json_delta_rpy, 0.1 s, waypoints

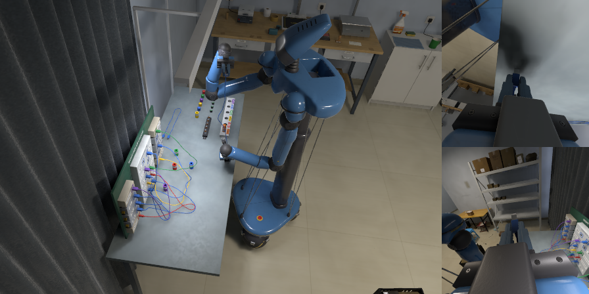R 390 -30 713, 16 98 -9, 99 -16 0, 15. L 346 -6 40, -20 -43 -88, 97 -22 -12, 15. Base. Camera 765 1453 1686, -17 -68 -71, -98 20 5

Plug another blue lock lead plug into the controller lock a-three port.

{"right": {"position": {"x": 5.5, "y": -11.0, "z": -14.0}, "rotation": {"roll": -0.5, "pitch": -0.4, "yaw": 0.5}, "grip": 0.00}, "left": {"position": {"x": 5.7, "y": 2.7, "z": 16.7}, "rotation": {"roll": -0.6, "pitch": 0.2, "yaw": 0.1}, "grip": 0.00}, "base": {"forward": 0.9, "left": -0.2, "turn_left": -0.1}}
